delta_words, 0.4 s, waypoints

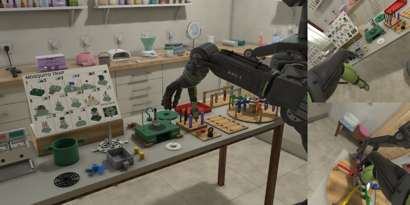R 651 504 1655, 0 100 0, 47 0 -88, 1, tips 15 35 124, 16 58 126, 6 45 63, -10 43 56, -22 41 51. L 91 335 869, 0 100 0, 56 0 -83, 96, tips 15 12 123, 21 -106 124, 4 -106 125, -13 -107 122, -28 -104 102. Base. Camera 646, -1 33 94, 100 2 0

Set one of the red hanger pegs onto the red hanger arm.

R down 22 away 1 tipaway 0 close 1t501510497i502488495m500500500r500499500l501499501 L away 1 B500500500
